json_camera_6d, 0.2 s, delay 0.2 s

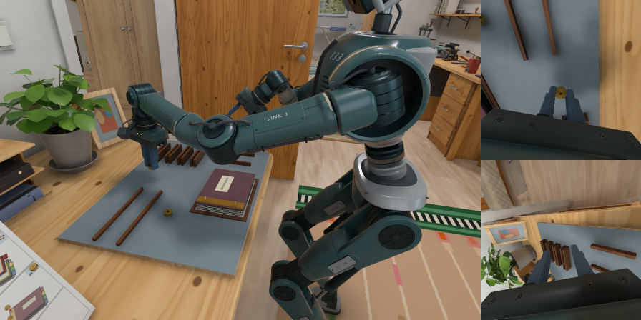R -29 -140 991, -72 56 41, 68 67 28, 40. L -270 11 835, -3 88 48, -81 -30 50, 20. Base. Camera 1255, 3 -88 -48
{"right": {"position": [-0.029, -0.140, 0.991], "rotation": [0.120, -0.483, 0.868, 0.685, 0.673, 0.280], "gripper": 0.040}, "left": {"position": [-0.270, 0.011, 0.835], "rotation": [-0.583, 0.375, -0.721, -0.812, -0.303, 0.499], "gripper": 0.020}, "base": [0.000, 0.000, 0.000]}

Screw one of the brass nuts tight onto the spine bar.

{"right": {"position": [-0.029, -0.140, 0.991], "rotation": [0.120, -0.483, 0.867, 0.685, 0.673, 0.280], "gripper": 0.040}, "left": {"position": [-0.225, 0.003, 0.791], "rotation": [-0.326, 0.450, -0.832, -0.945, -0.183, 0.272], "gripper": 0.000}, "base": [0.000, 0.000, 0.000]}
